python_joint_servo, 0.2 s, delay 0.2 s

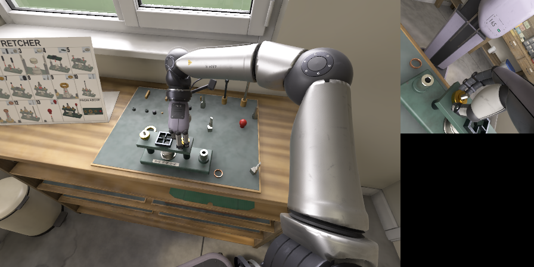R joints 122 30 50 85 153 91 59, 436 -95 925, 1 0 -100, -91 41 -1, 21, tips 13 22 104, 21 55 105, 5 56 105, -8 36 47. Torso joints 683. Base. Head -20 51. Camera 122 -28 1349, 59 -21 -78, -34 -94 0
arm.servo_j([2.137, 0.532, 0.865, 1.478, 2.671, 1.586, 1.026])
arm.gripper.move(0.021)
arm.move_thumb(0.013, 0.022, 0.104)
arm.move_index(0.021, 0.055, 0.105)
arm.move_middle(0.005, 0.056, 0.105)
arm.move_ring(-0.008, 0.036, 0.047)
torso.move(0.683)
base.move(0.000, 0.000, 0.000)
head.move(-0.351, 0.895)

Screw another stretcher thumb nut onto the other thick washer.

arm.servo_j([2.314, 0.864, 0.775, 1.847, 2.592, 0.967, 1.947])
arm.gripper.move(0.006)
arm.move_thumb(0.014, 0.034, 0.101)
arm.move_index(0.019, 0.049, 0.103)
arm.move_middle(0.005, 0.051, 0.103)
torso.move(0.682)
